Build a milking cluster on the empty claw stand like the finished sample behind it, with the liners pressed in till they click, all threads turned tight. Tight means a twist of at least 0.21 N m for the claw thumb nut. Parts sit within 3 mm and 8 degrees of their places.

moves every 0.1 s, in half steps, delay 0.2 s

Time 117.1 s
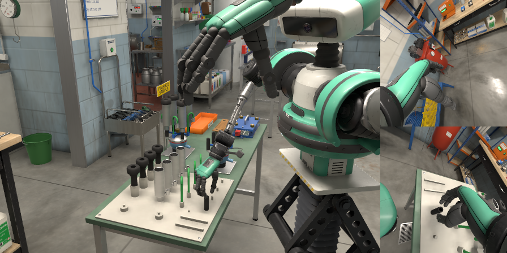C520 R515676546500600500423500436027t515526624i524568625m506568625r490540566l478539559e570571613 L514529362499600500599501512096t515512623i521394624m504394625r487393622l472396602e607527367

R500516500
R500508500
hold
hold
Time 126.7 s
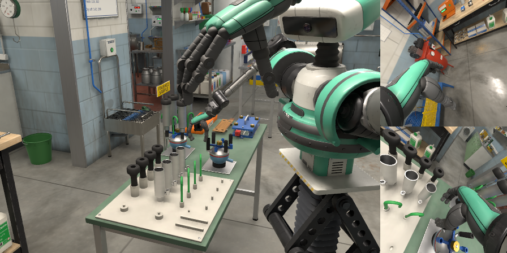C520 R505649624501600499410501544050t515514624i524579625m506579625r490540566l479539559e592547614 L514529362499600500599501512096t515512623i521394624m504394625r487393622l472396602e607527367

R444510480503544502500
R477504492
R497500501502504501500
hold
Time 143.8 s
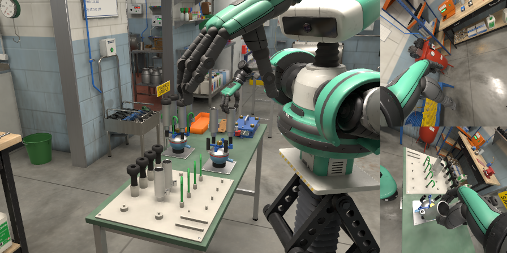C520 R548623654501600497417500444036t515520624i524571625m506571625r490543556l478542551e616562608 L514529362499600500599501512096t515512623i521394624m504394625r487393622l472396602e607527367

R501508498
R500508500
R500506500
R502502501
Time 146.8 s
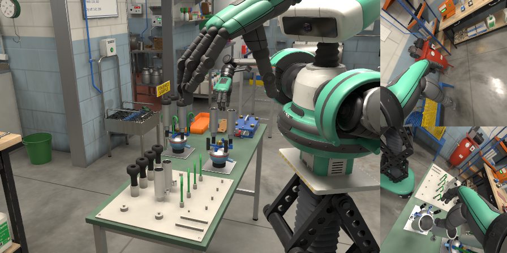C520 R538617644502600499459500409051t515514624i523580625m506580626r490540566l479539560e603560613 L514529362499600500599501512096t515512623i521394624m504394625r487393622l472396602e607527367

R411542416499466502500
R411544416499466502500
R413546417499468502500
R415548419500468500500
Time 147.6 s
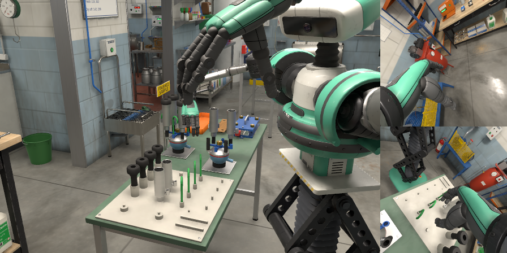C520 R501635609502600500511500401051t515514624i523580625m506580626r490540566l479539560e569562613 L514529362499600500599501512096t515512623i521394624m504394625r487393622l472396602e607527367

R415550421501472503500e393524440
R422544428501476503500e400524433
R433536438499478502500e417528430
R454526456499484502500e443522444
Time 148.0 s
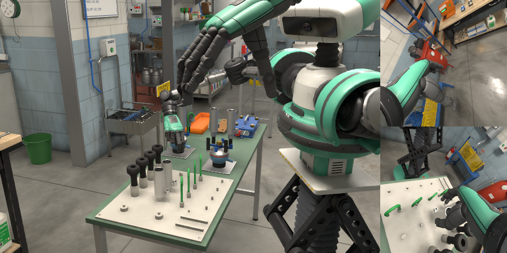C520 R483646592501600500532500405051t515514624i523580625m506580626r490540566l479539560e546567603 L514529362499600500599501512096t515512623i521394624m504394625r487393622l472396602e608527367

R480512480e474512474
hold
R502498501
hold
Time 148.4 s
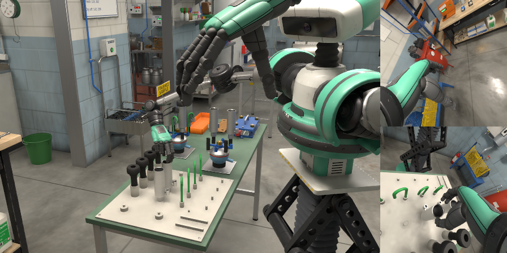C520 R473652582501600500542500409051t515514624i523580625m506580626r490540566l479539560e533572592 L513529362499600500599501512096t515512623i521394624m504394625r487393622l472396602e607527367

R500506500
R500518500
R498530499502502501500
R500534500
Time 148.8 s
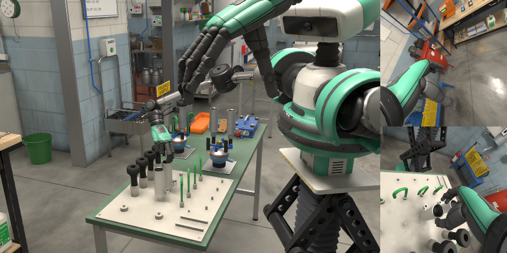C520 R473652583500600500542500409051t515514624i523580625m506580626r490540566l479539560e533572592 L514529362499600500599501512096t515512623i521394624m504394625r487393622l472396602e608527367

R502530501500500500500
R500522500
R500514500
hold
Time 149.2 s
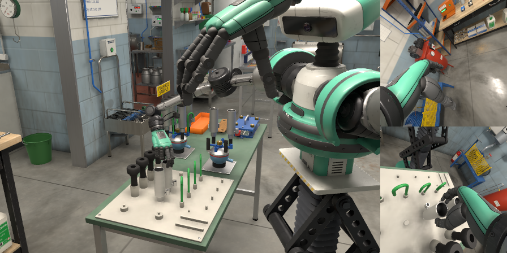C520 R473659582500600500541500409051t515514624i523580625m506580626r490540566l479539560e532575590 L514529362499600500599501512096t515512623i521394624m504394625r487393622l472396602e607527367

hold
hold
Rt500505500i500495500m500494500
hold
Rt500505500i500495500m500494500
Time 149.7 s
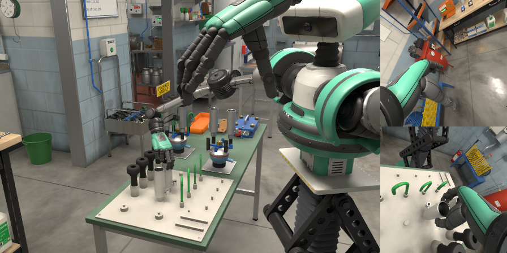C520 R473661582500600500542500409051t515514624i523580625m506580626r490540566l479539560e531577588 L514529362499600500599501512096t515512623i521394624m504394625r487393622l472396602e608527367

R500500500t500504500i500495500m500494500
Rt500504500i500495500m500497500
Rt500501500i500499500
Rt501512498i500496499m500495498r500500498l500500499
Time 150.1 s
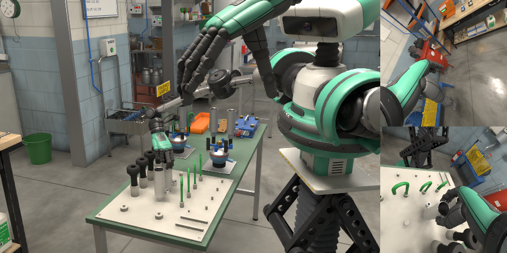C520 R473661582500600500542500409039t515518625i523573626m506572626r490540566l479539560e531577589 L514529362499600500599501512096t515512623i521394624m504394625r487393622l472396602e608527367

Rt502523495i499490498m500489496r500500497l500500497
Rt502529492i499486497m499486495r500500497
Rr500500497l501500497
R500486500500502500500t502529491i498485496m500484494r500500497
R500462500500508500500r500500497l501501498
R501444503500526500500t502526493i498486497m500485495r500500497l500500498
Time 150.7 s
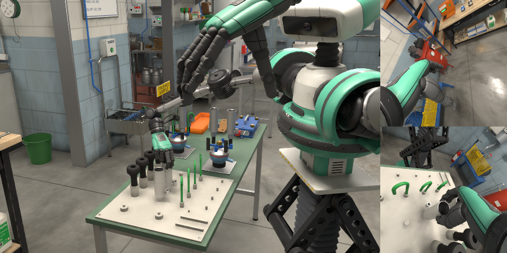C520 R473661582500600500542500409036t515521624i524572625m505572625r490540563l479539557e531577588 L514529362499600500599501512096t515512623i521394624m504394625r487393622l472396602e608527367

R504442505500552500500t502528491i498485496l500500498
R511448509500572500500r500501497l500500498e580454571
R519454515499580502500m500485495l500501498
R530460524499582502500
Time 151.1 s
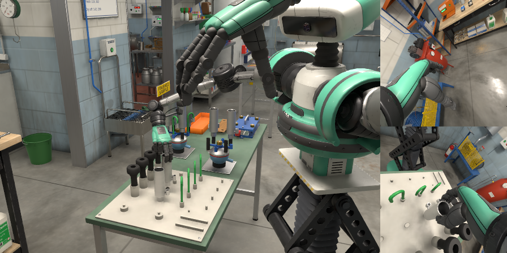C520 R473652583500600501523501403035t515521624i524571625m506571625r490540559l479540554e538571597 L513529362499600500599501512096t515512623i521394624m504394625r487393622l472396602e607527367

R540462538500580500500
R547464545500580500500r500501499l500501499
R553464551497578501500
R555462555497578501500
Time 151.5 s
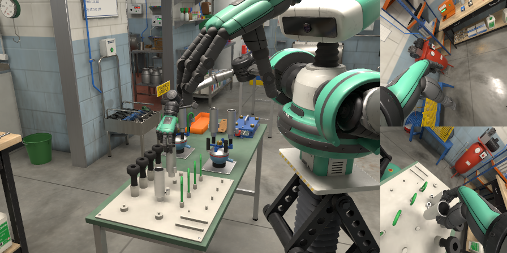C520 R479643588500600501466501406035t515521624i524571625m506571625r490541557l479541552e560564611 L514529362499600500599501512096t515512623i521394624m504394625r487393622l472396602e607527367

R556460557500578500500t503529492r499501499
R555458559500580500500e614486497
R555456562500580500500
R555456566498578499500
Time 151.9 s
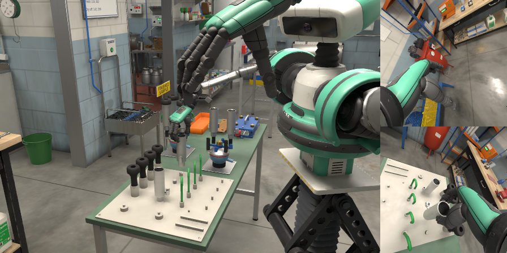C520 R490636600500600500420500439035t515521624i524571625m506571625r490542556l478542551e586560615 L514529362499600500599501512096t515512623i521394624m504394625r487393622l472396602e607527367

R554458571499576497500
R552458574501578498500e562464478
R551460576500578500500e555474478
R549466572500578500500e544480481
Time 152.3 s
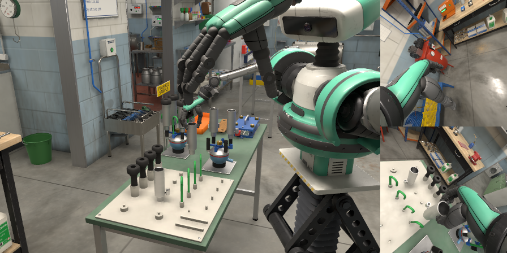C520 R502627614500600499400500492035t515521624i524571625m506571625r490542556l478542551e606555612 L514529362499600500599501512096t515512623i521394624m504394625r487393622l472396602e608527367

R543470566500580500500e528488487
R538480556501580498500
R532484547501580498500
R527490539501580498500
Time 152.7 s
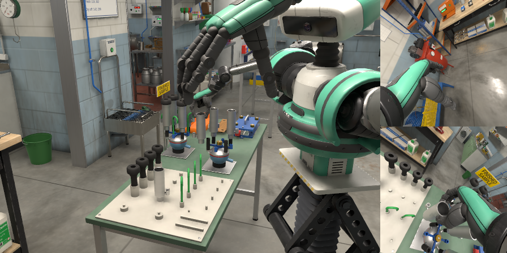C520 R512620629499600499411500546035t515521624i525571625m506571625r490542556l478542551e615550608 L514529362499600500599501512096t515512623i521394624m504394625r487393622l472396602e608527367

R522494529501582498500
R519498522501582498500e463514517
R516500520501580498500
R511500512501562498500
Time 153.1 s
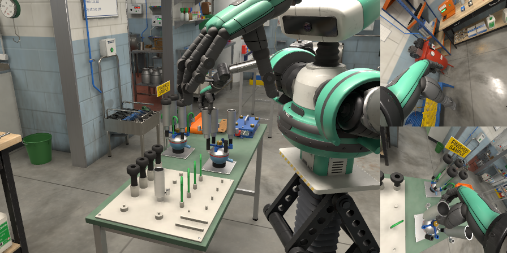C520 R518618637499600500451500587035t515521624i525571625m506571625r490542556l478542551e614550609 L514529362499600500599501512096t515512623i521394624m504394625r487393622l472396602e608527367

R504500505501532498500
hold
R501500498
hold
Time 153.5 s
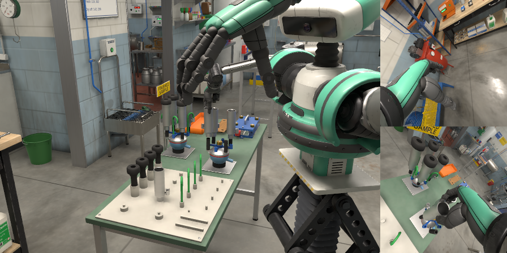C520 R520618641499600501492499600035t515521624i525571625m506571625r490542556l478542551e607552611 L514529362499600500599501512096t515512623i521394624m504394625r487393622l472396602e608527367

hold
hold
R500500500499502502500
R500504500501502503500t504529491i497484496r500501500
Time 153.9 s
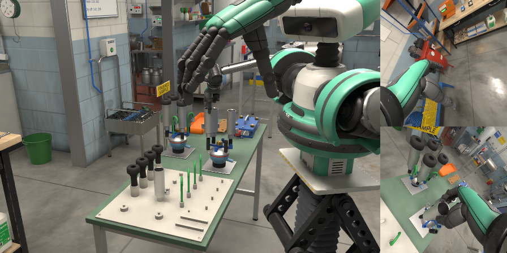C520 R520618640499600501492499600035t515521624i525571625m506571625r490542556l478542551e607552611 L514529362499600500599501512096t515512623i521394624m504394625r487393622l472396602e608527367

R502504501
R503504499501500503500
R502506501
R500508500
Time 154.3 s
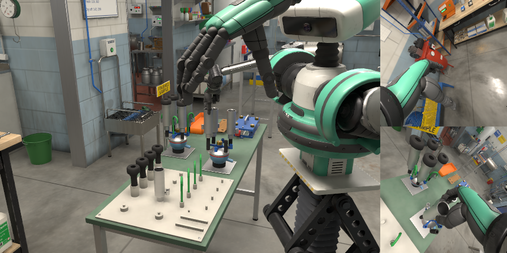C520 R520619641498600501493499600035t516521624i525571625m506571625r490543556l478542551e607552611 L514529362499600500599501512096t515512623i521394624m504394625r487393622l472396602e607527367

R500508500
R501508498
R503510499
R503510499
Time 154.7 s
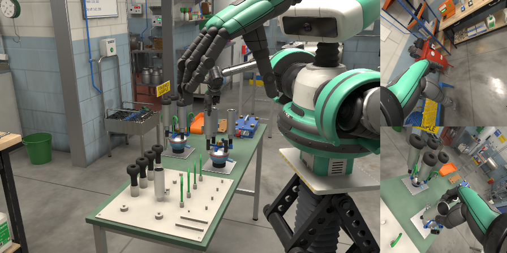C520 R520621641497600501493499600035t517521624i525571625m506570625r490543556l478542551e607552611 L514529362499600500599501512096t515512623i521394624m504394625r487393622l472396602e607527367

R502508501t501529491
R500506500
R500508500
R500508500
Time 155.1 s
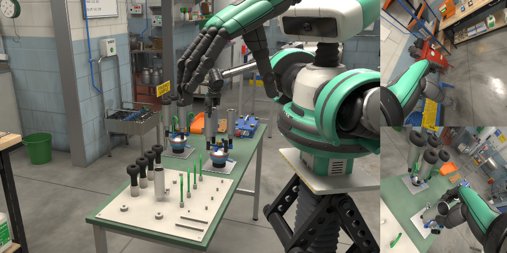C520 R521623641497600501493499600035t517521624i525571625m506570625r490543556l478542551e607552611 L514529362499600500599501512096t515512623i521394624m504394625r487393622l472396602e607527367

R500508500
R500508500
R498504499
R500498500
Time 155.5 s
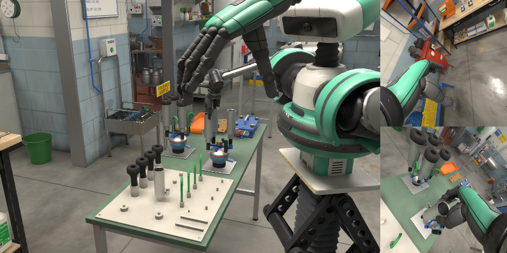C520 R521625641497600501493499600035t516521624i525571625m506571625r490543556l478542551e606552612 L514529362499600500599501512096t515512623i521394624m504394625r487393622l472396602e607527367

R502500501
hold
hold
hold
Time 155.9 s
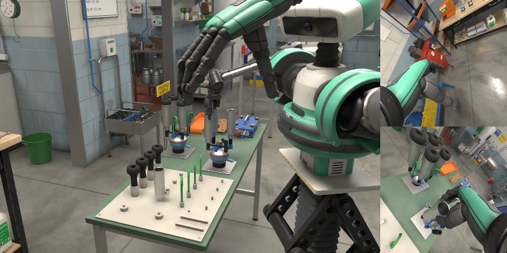C520 R521625641497600501493499600035t516521624i525571625m506571625r490543556l478542551e606552612 L514529362499600500599501512096t515512623i521394624m504394625r487393622l472396602e607527367

hold
R500502500t501525493i497486496m500488496
Rt500511498i498494499m500495499
Rt500499500i500501500m500501500
R500496500
R500482500t500499500i500502500m500502500
R500464500500496500500t500499500i500502500m500502500
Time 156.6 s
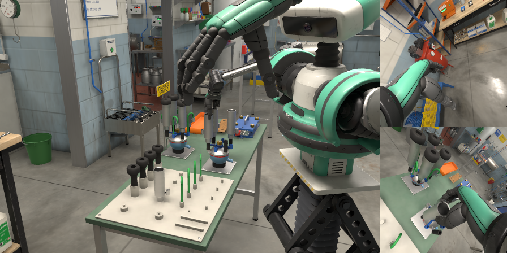C520 R521625641497600501493499600038t516519625i524572625m506572626r490543556l478542551e606552612 L514529362499600500599501512096t515512623i521394624m504394625r487393622l472396602e607527367

R498448499500480500500t500496500i500504500m500504500
R495446492500460500500t500494500i500506500m500506500r500500503l500499504
R479470470500442500500t500496500i499504500r500498506l500499503
R459502442498434499500t500499500m501503500r500496505l501498506
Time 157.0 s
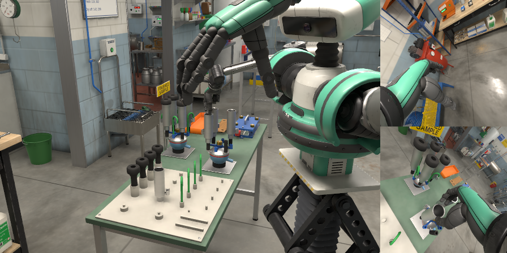C520 R520617641497600501484499599045t516516625i525576625m506575626r490543556l478542551e609551611 L514529362499600500599501512096t515512623i521394624m504394625r487393622l472396602e607527367

R441530419499438497500r500498505l501499504e483510508
R430544405501448498500r500500504l500500503
R428548401500456500500t499501500l500500502
R429550399500462500500r500500502
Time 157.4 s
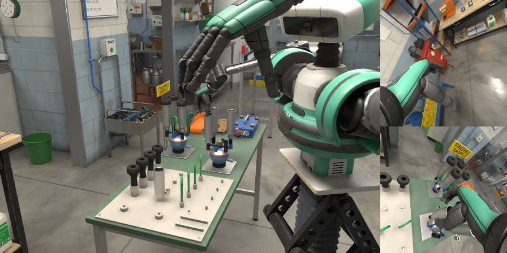C520 R511619627499600500443499582051t516514625i524579625m506579626r490540563l479539558e611550610 L514529362499600500599501512096t515512623i521394624m504394625r487393622l472396602e608527367

R430552398500464500500
R432552399500464500500
R430552402500464500500
R430552402500464500500
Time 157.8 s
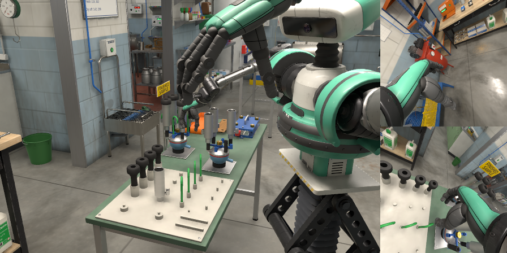C520 R497629606499600500422499563050t515514625i524579625m507579626r490540566l478539559e596554614 L514529362499600500599501512096t515512623i521394624m504394625r487393622l472396602e607527367

R430554402500462500500
R432554403500460500500
R432552403498460499500
R431550408499462502500
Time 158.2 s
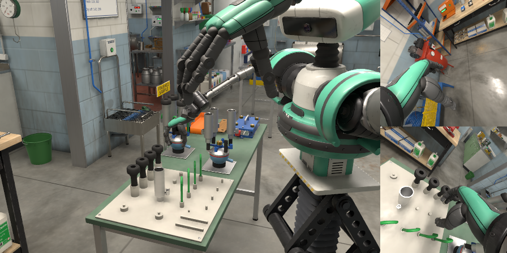C520 R482641585500600500408500540050t515514625i524579625m507580626r490540566l478539559e577560615 L514529362499600500599501512096t515512623i521394624m504394625r487393622l472396602e607527367

R440544420499466502500e423530472
R450534437500472500500e438518474
R471516464500482500500
R490506489
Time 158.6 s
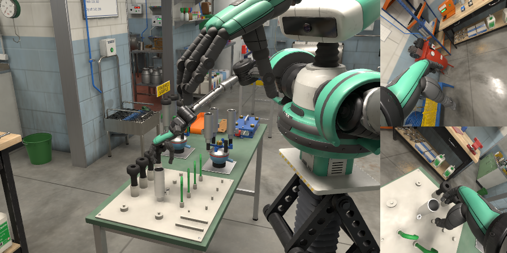C520 R469651567501600500401501514050t515514625i524579625m507580626r490540566l478539559e559568610 L514529362499600500599501512096t515512623i521394624m504394625r487393622l472396602e608527367

R499498502501500503500
hold
hold
R500510500
